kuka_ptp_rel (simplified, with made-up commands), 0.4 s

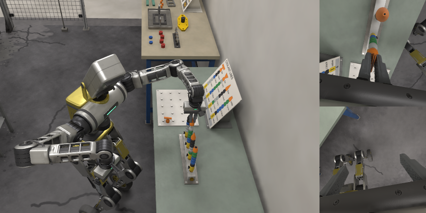R joints -10 121 30 115 -55 92 -143, 334 -315 1094, 0 0 -100, 0 -100 0, 110. L joints 106 46 -89 91 -79 102 -11, 470 233 1044, 0 0 -100, -84 -54 -1, 9. Torso joints 372. Base. Camera 829 -810 2193, -34 63 -70, 86 50 3

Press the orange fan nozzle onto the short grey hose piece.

L: PTP_REL {A1 -2.15, A2 0.77, A3 -0.67, A4 1.57, A5 -1.46, A6 -2.28, A7 0.37}
L: GRIP(0.4)
